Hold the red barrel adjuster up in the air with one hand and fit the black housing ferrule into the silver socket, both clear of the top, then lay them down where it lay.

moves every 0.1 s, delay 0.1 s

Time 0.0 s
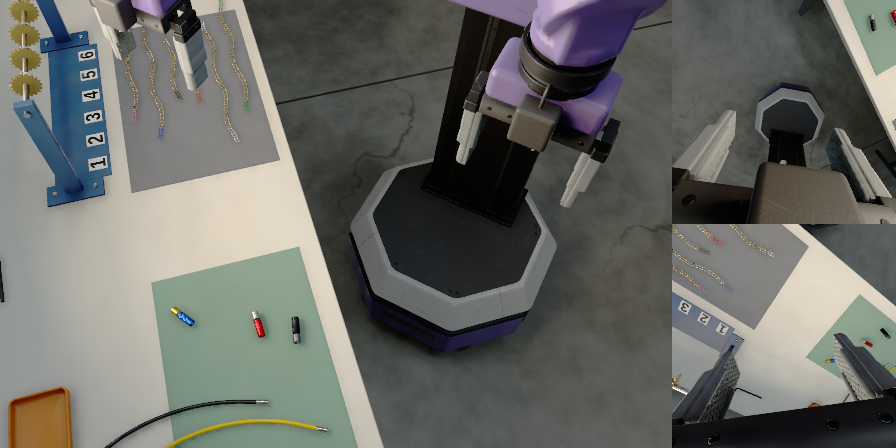C557 R449629390500600500588500452094e471551468 L544619344499600500412500548094e611543390

hold
R500502500 L500502500
R500508500e500508500 L500508500e500508500
R500517500e500517500 L500517500e500517500
R500527500e500525500 L500527500e500525500
R500532500e499528500 L500532500e499528499
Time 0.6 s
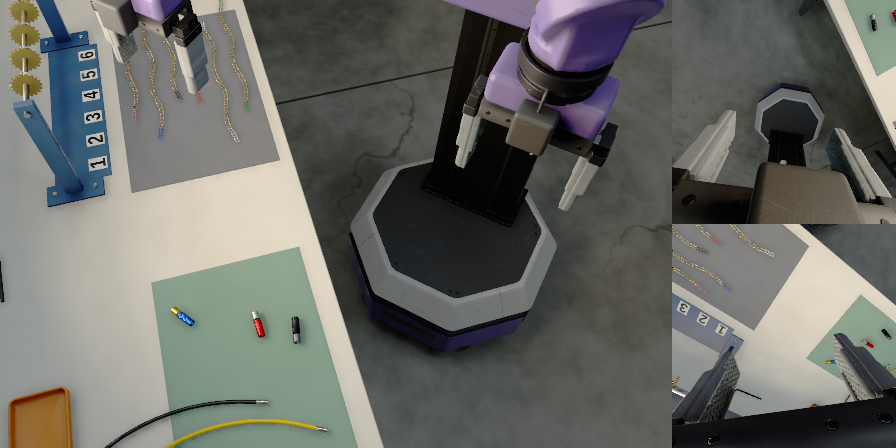C557 R449631390500600500588500452094e471553468 L544622344499600500412499548094e611545390

R500532500e499528499 L500532500e499528499
R500530500e499528500 L500530500e500527500
R500527500e500527500 L500527500e500527500
R501526500e500527500 L501526500e500527500
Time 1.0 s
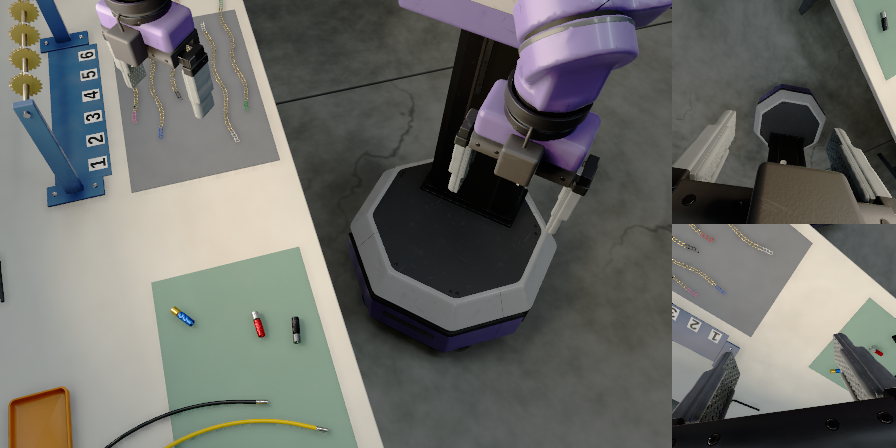C557 R449642390501600500588500452094e471562468 L544632344499600500412499548094e611554390

R501525500e500527500 L500525500e501527500
R500523500e501526501 L500523500e501526501
R500517500e502523501 L500517500e501523501
hold
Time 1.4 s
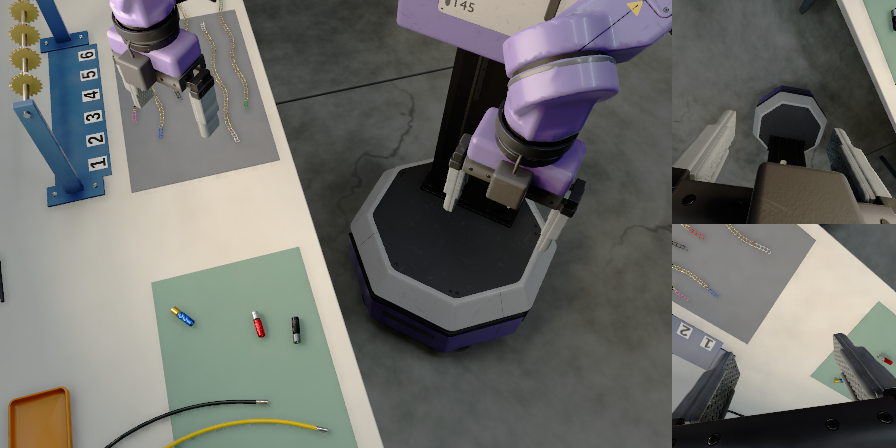C557 R450651390501600500588500452094e471571468 L544641344499600500412499548094e611563390

hold
hold
hold
hold
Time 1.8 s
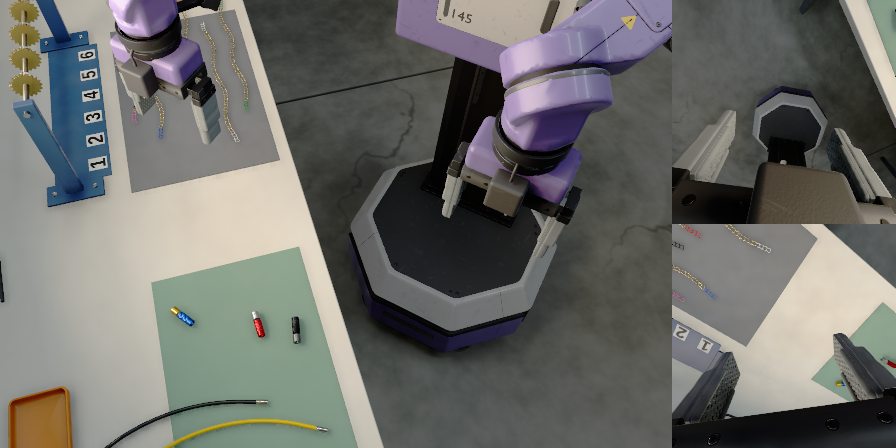C557 R450653390500600500588500452094e471575468 L544643344499600500412499548094e611567390

R503504494500497500460 L497502499500502502460
R507508486500494500460 L493502497500505504460
R513515473500489500460 L487504494499510507460
R517521462500484500472 L482505490498513509460
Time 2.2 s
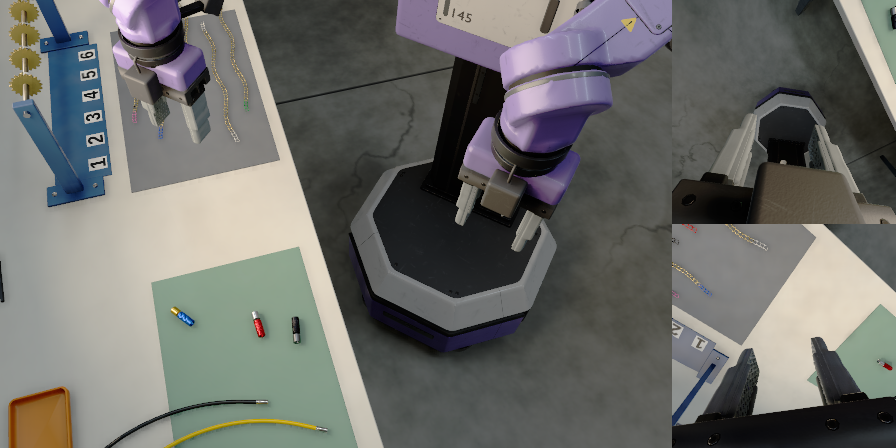C557 R451654388501600500589499455043e471575467 L543644344497600500414497551054e611567390

R521525454500480500500 L478507488498516511464
R523527450500479500500 L476507487497517512500
R524528449499478500500 L475507488497518513500
R525528449499478500500 L475507488496518513500
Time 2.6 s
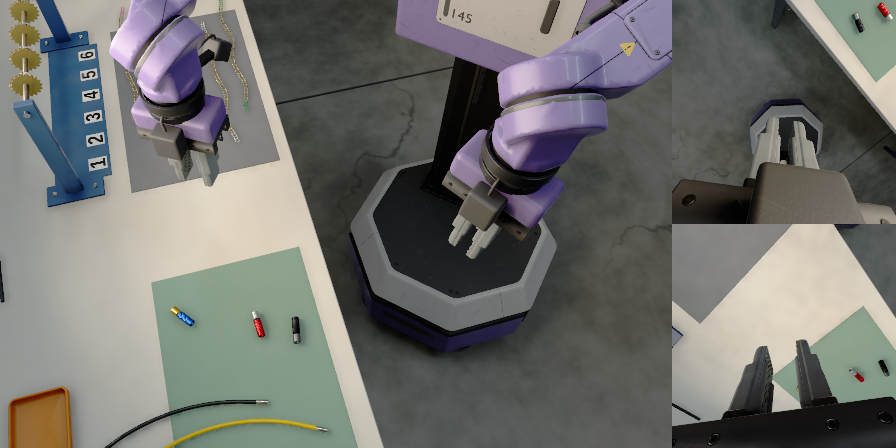C557 R457663373500600501597500476026e471580453 L535646340485599499426489566013e612570384

R525528449499478500500 L476507488495518513500
R525528448499478500500 L476506488494517513500
R524528448499478500500 L475506488493517513500
R524528448499478500500 L475506488493517512500
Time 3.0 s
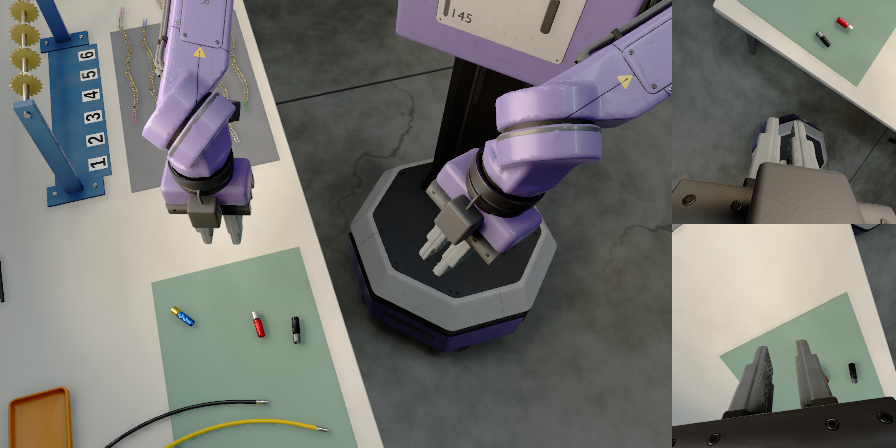C557 R467673354501600501600499504026e475592433 L526648335468595498445483582013e614575376

R524527450499478501500 L476506488493516512500
R523526452499479501500 L477505488493515512500
R519521461499483501500 L482504491494512510500
R514515471499487500500 L487503494495509507500
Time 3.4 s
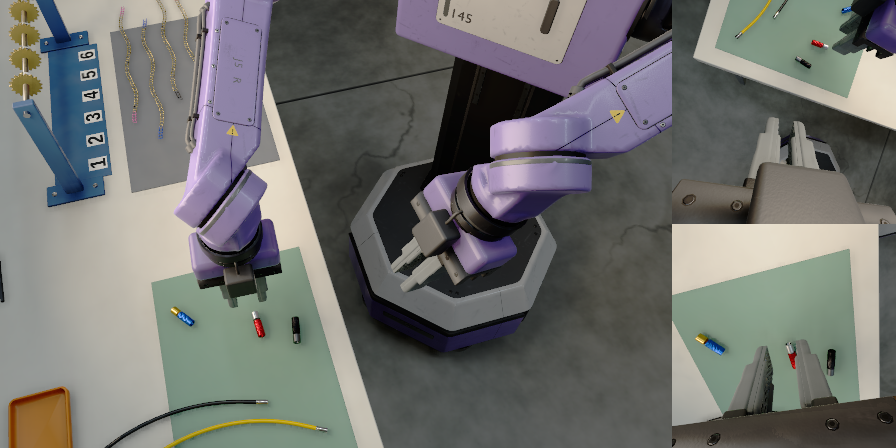C557 R473681339500600501597500525026e480603421 L519650332457590498461484591013e615579371

R507508484 L492502497497505504500
hold
R500501498 L499500500
hold
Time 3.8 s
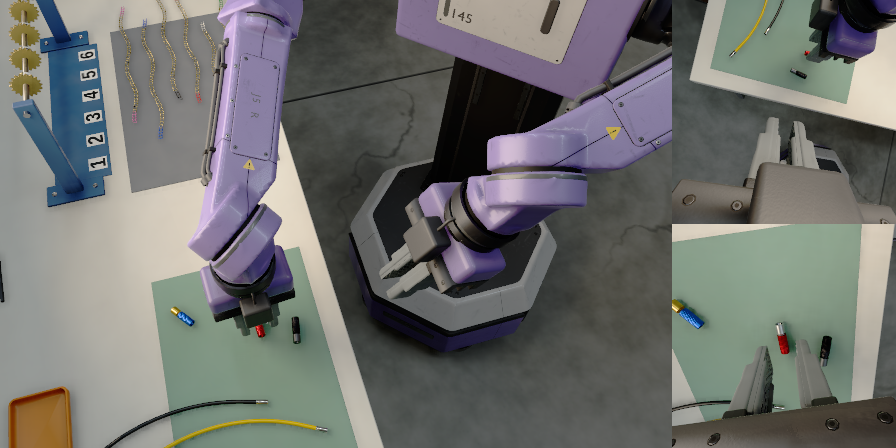C557 R476684334500600500594500534026e485612415 L516651330453588498468485594013e615581368

hold
hold
R500506500
R499513500500499500500
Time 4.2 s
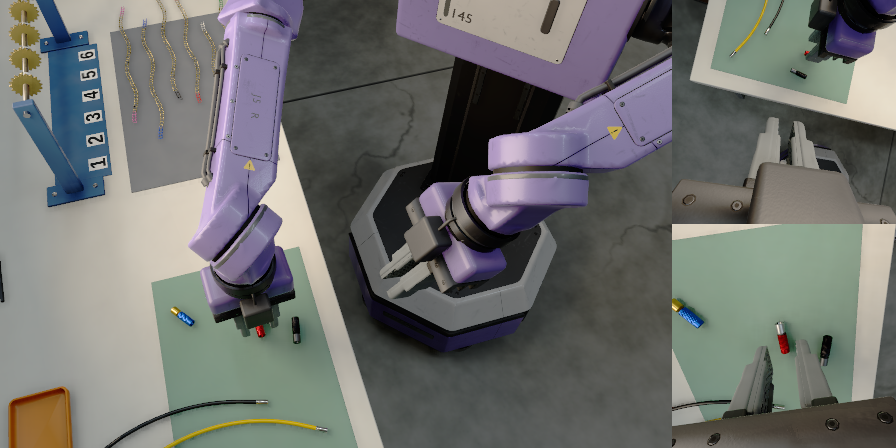C557 R476684334500600500594500534026e485612415 L516651330452588497468485594013e615581368

R499518500
R499518499
R500514499
hold
